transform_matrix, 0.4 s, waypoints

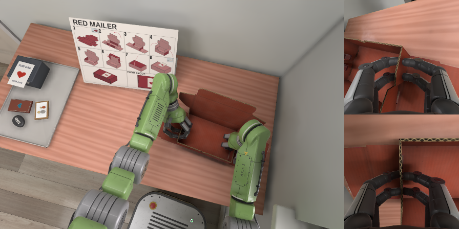R 537 -128 26, 1 0 -100, -1 100 0, 0, tips 18 -7 139, 18 7 130, -18 8 130, -18 -7 130. L 501 99 39, -47 -43 -77, -23 90 -37, 0, tips 18 8 129, 18 -8 132, -18 -8 132, -18 9 130. Base. Camera 304 70 981, 28 9 -96, 34 -94 1
right matrix: -1.000 -0.006 0.007 0.537 -0.006 1.000 0.000 -0.128 -0.007 0.000 -1.000 0.026; gripper: 0.000; thumb: 0.018 -0.007 0.139; index: 0.018 0.007 0.130; middle: -0.018 0.008 0.130; ring: -0.018 -0.007 0.130
left matrix: -0.855 -0.227 -0.467 0.501 -0.005 0.903 -0.430 0.099 0.519 -0.365 -0.773 0.039; gripper: 0.000; thumb: 0.018 0.008 0.129; index: 0.018 -0.008 0.132; middle: -0.018 -0.008 0.132; ring: -0.018 0.009 0.130
base: 0.000 0.000 0.000

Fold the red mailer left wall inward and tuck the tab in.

right matrix: -1.000 0.019 0.002 0.537 0.019 1.000 0.003 -0.131 -0.002 0.003 -1.000 0.019; thumb: 0.018 0.005 0.132; index: 0.018 0.000 0.126; middle: -0.018 -0.001 0.125; ring: -0.018 0.001 0.125
left matrix: -0.876 -0.202 -0.438 0.499 -0.002 0.909 -0.417 0.098 0.482 -0.364 -0.797 0.040; gripper: 0.005; thumb: 0.018 0.012 0.128; index: 0.018 -0.011 0.131; middle: -0.018 -0.011 0.132; ring: -0.018 0.011 0.130
